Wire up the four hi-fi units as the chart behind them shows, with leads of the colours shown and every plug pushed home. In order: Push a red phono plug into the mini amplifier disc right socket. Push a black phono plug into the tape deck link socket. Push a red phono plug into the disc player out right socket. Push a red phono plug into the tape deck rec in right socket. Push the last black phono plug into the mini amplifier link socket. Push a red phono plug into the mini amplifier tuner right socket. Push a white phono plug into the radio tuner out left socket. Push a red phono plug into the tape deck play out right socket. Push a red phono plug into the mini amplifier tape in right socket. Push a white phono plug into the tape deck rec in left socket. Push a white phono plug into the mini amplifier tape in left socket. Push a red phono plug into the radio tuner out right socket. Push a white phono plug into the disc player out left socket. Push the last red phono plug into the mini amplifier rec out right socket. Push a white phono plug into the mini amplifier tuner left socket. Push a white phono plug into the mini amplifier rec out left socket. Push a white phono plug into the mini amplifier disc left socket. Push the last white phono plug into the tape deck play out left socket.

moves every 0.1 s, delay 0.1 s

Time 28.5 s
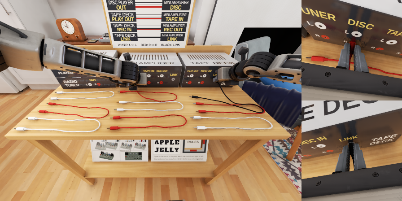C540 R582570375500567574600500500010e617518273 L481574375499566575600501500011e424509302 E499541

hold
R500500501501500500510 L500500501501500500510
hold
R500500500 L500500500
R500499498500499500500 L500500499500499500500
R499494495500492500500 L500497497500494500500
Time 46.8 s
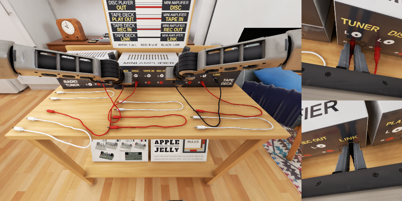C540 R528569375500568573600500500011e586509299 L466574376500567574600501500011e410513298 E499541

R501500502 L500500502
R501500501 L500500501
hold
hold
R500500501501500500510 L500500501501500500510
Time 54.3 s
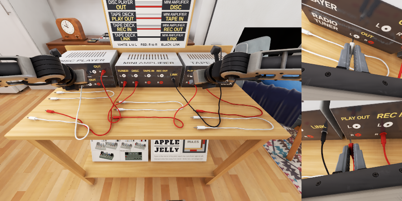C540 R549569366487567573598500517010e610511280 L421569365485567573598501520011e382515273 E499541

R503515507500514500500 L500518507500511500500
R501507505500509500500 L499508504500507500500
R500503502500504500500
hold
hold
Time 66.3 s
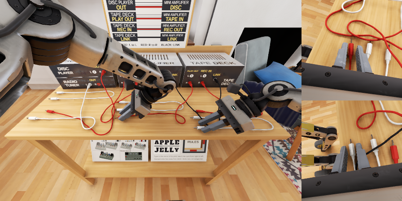C540 R544581312426567500500500600020e626526255 L470581325426567492490500599020e456505302 E499541

hold
R500502500500500500480 L500501500500500500480
hold
hold
hold
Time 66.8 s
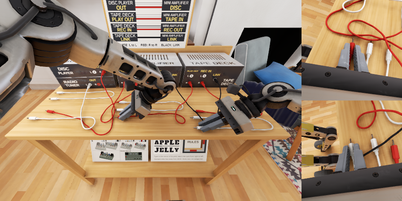C540 R544581312426567500500500600011e626526255 L470581325426567492489500599010e456505303 E499541

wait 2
R500490501500508499500 L500490501499508499500
R501478503500515499500 L501478503499516499500
R502469505500518500500 L502470504500519499500
R503468508500518501500 L504469507500519500500
R505468512500518500500 L506469510500519500500
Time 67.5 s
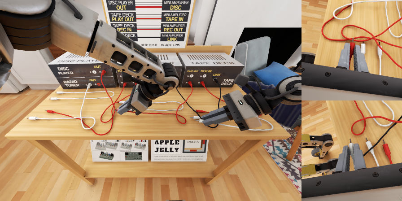C540 R545572313428567516521500598011e627526249 L470572326427568508512501599010e454498300 E499541

R507469515500518500500 L508470512500519500500
R508471519500518500500 L510473515500519500500
R509474523500518500500 L512476519500519499500
R510479526500518500500 L514480522500519499500
R511483528500518501500 L516484524500519500500
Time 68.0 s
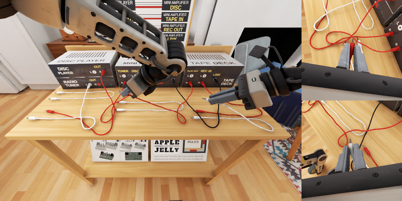C540 R549556323437568539552500585011e628526245 L476557334435568534546500589010e451487294 E499541

R513486530500518501500 L517489526500519500500
R513490532500518500500e496488513 L518493527500519499500
R513494533500518500500e495487515 L518498528500519499500
R514497533500518500500e495488515 L518503528500519499500
R514501532500518500500e494489516 L518508528500519499500
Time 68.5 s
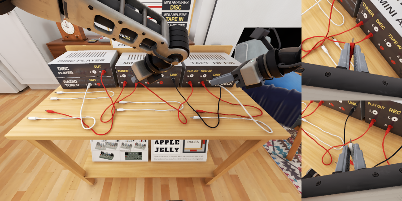C540 R556550340453567557578501563011e626520251 L486553349451569554574501567010e451487294 E499541

R513504532500518499500 L517512527500520500500
R513507532500518499500 L515516525500520500500
R513510531501518500500 L513520523499519499500
R512514530501518500500 L511524520499519499500
R510518528500518500500 L509526517500519499500e492512507
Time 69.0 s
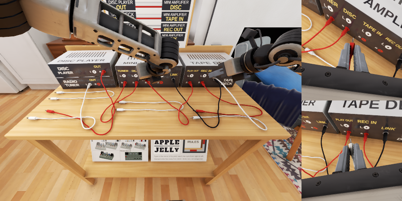C540 R563554358475567570594500534011e622515262 L494561362474570567593501536010e449492298 E499541

R508522524500518500500 L507529514500519500500
R507524520500518500500 L505529511499519500500
R504518514500515500500 L503521509499516499500
R502509508500512500500e490497514 L501511507500512499500
R501503503501507500500e494495507 L501504503500507500500
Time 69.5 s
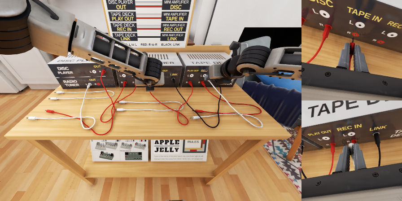C540 R567564368497567574600500504011e616514274 L497573369497570571600500504010e443499302 E499541

hold
R500500500
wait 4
L501500499
hold
hold
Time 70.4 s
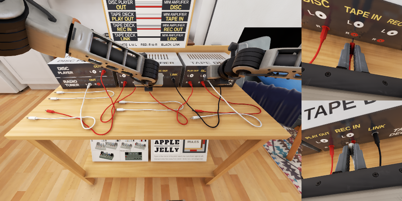C540 R567564369500567574600500500011e614513276 L497574369500571571600501500010e442500302 E499541

hold
R500500503 L500500504501500500500
R501500506 L500500507502500500500e498507503
R501500509 L500501509e496510504
R500500509 L499500509e497509503
Le498506502
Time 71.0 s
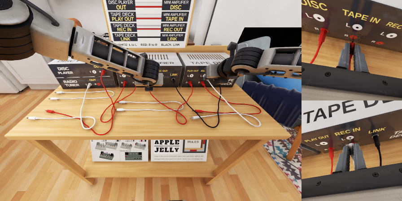C540 R567565371500567574600500500011e613513277 L498574372500569572600501500010e441503303 E499541

R500500502
R500500502
R500500502500500500500
hold
hold
R500500506 L500500507
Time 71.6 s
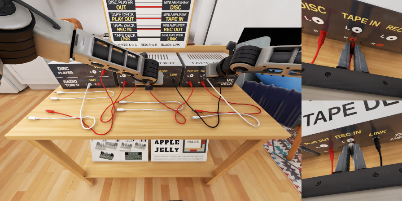C540 R567564373500567574600500500011e613513278 L498574373500570572600501500010e440504304 E499541

R500500510 L500500511
R500500511 L500500512
R500500511 L499500511
R500500511 L500500511
L500500509
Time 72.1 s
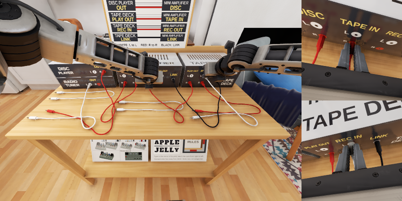C540 R567564375500568573600500500011e611512280 L498574375499570571600501500010e441505304 E499541

R500500504 L500500505
R500500502 L500500502
R500500501
hold
hold
R500500501501500500510 L499500502501500500510
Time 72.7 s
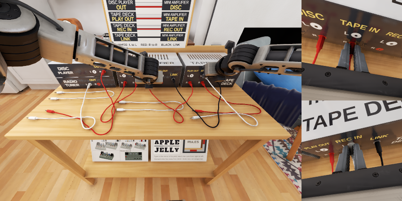C540 R567564375500567574600500500011e611513279 L498574375499570572600501500010e441505304 E499541

L500500501
R500500500 L500500499
R499499498500499500500 L500499498500499500500
R497494496499492500500 L497493497500493500500
R493488493500485500500 L494486493500487500500
